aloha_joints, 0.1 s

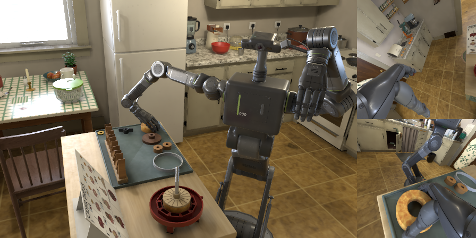R joints 46 104 -117 63 148 -83 -150, -63 -643 33, -36 3 -93, 9 100 0, 96, tips 15 -19 120, 21 112 120, 4 108 124, -12 103 121, -27 98 106. L joints 118 23 -52 57 62 -112 26, 529 213 591, 0 0 -100, -100 0 0, 96, tips 15 12 123, 21 -106 124, 4 -106 125, -13 -107 122, -28 -104 102. Torso joints 363. Base. Camera 1484 210 999, -82 -35 -46, -40 91 3
[2.053, 0.403, -0.909, 0.996, 1.089, -1.962, 0.448, 1.00, 0.015, 0.012, 0.123, 0.021, -0.106, 0.124, 0.004, -0.106, 0.125, -0.013, -0.107, 0.122, -0.028, -0.104, 0.102, 0.803, 1.821, -2.042, 1.103, 2.575, -1.446, -2.613, 1.00, 0.015, -0.019, 0.120, 0.021, 0.112, 0.120, 0.004, 0.108, 0.124, -0.012, 0.103, 0.121, -0.027, 0.098, 0.106, 0.363, 0.000, 0.000, 0.000]

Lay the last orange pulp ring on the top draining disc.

[2.053, 0.402, -0.909, 0.997, 1.089, -1.963, 0.448, 1.00, 0.015, 0.012, 0.123, 0.021, -0.106, 0.124, 0.004, -0.106, 0.125, -0.013, -0.107, 0.122, -0.028, -0.104, 0.102, 0.803, 1.819, -2.045, 1.102, 2.577, -1.445, -2.615, 1.00, 0.015, -0.005, 0.123, 0.021, 0.105, 0.123, 0.004, 0.103, 0.125, -0.012, 0.104, 0.121, -0.028, 0.102, 0.103, 0.363, 0.000, 0.000, 0.000]
